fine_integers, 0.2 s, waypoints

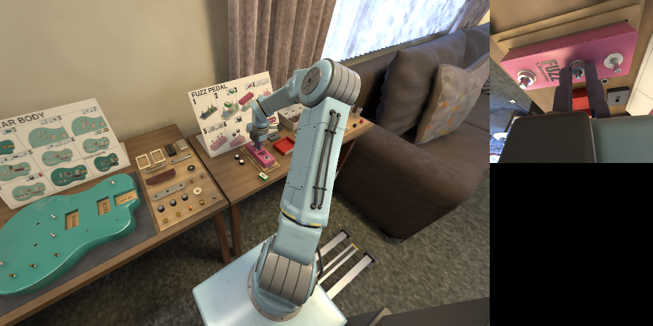R 512 -254 869, 0 1 -100, 100 -2 0, 15. Camera 8 142 1447, 58 -37 -73, -54 -84 0
51232,-25376,86869,-22337,-21986,-17,1515

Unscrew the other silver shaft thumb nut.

51104,-25768,86869,-18623,-25208,1,2539
